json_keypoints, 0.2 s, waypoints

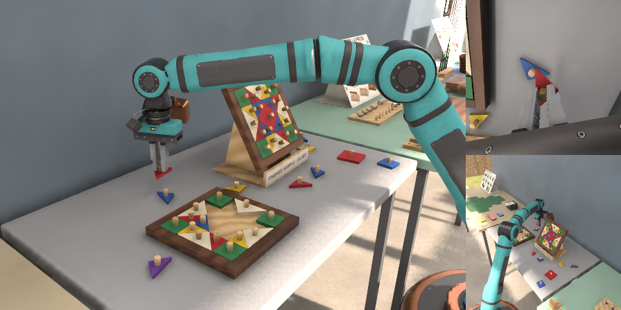R 895 335 83, 0 0 -100, 97 23 0, 12. Base. Camera 268 1105 526, 44 -81 -39, -88 -48 1
{"arm": {"points": [895.9, 335.4, 203.3, 880.1, 331.7, 83.4, 910.8, 339.0, 83.3]}, "base": [0.0, 0.0, 0.000]}

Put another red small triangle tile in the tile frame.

{"arm": {"points": [833.2, 335.6, 205.6, 823.6, 331.2, 85.7, 841.8, 339.5, 85.6]}, "base": [0.0, -0.2, 0.000]}
